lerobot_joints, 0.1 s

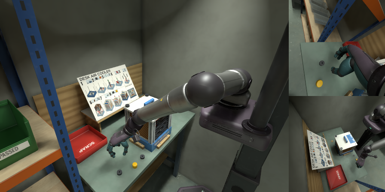R joints -84 78 -50 99 -46 -37 88, 426 400 121, 0 -1 -100, 70 72 -1, 36, tips 15 21 124, 24 73 125, 6 73 125, -10 40 66, -22 39 59. Torso joints 921. Base. Camera -18 760 735, 55 -70 -46, -78 -62 1
{"j1.pos": -84.5, "j2.pos": 78.4, "j3.pos": -50.4, "j4.pos": 98.8, "j5.pos": -46.5, "j6.pos": -37.4, "j7.pos": 88.4, "grip.pos": 38, "thumb_x.pos": 14.9, "thumb_y.pos": 21.2, "thumb_z.pos": 124.2, "index_x.pos": 23.8, "index_y.pos": 72.8, "index_z.pos": 125.4, "middle_x.pos": 6.4, "middle_y.pos": 72.5, "middle_z.pos": 125.2, "ring_x.pos": -9.9, "ring_y.pos": 40.0, "ring_z.pos": 66.1, "little_x.pos": -21.6, "little_y.pos": 38.8, "little_z.pos": 59.4, "t1.pos": 921.4, "forward.pos": 0.0, "left.pos": 0.0, "turn_left.pos": 0.0}

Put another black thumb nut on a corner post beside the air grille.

{"j1.pos": -83.1, "j2.pos": 88.5, "j3.pos": -49.4, "j4.pos": 91.5, "j5.pos": -40.0, "j6.pos": -45.5, "j7.pos": 77.7, "grip.pos": 38, "thumb_x.pos": 14.6, "thumb_y.pos": 20.4, "thumb_z.pos": 124.5, "index_x.pos": 23.7, "index_y.pos": 72.7, "index_z.pos": 125.4, "middle_x.pos": 6.4, "middle_y.pos": 72.5, "middle_z.pos": 125.2, "ring_x.pos": -9.9, "ring_y.pos": 39.9, "ring_z.pos": 66.1, "little_x.pos": -21.4, "little_y.pos": 38.8, "little_z.pos": 59.5, "t1.pos": 920.3, "forward.pos": 0.0, "left.pos": 0.0, "turn_left.pos": 0.0}
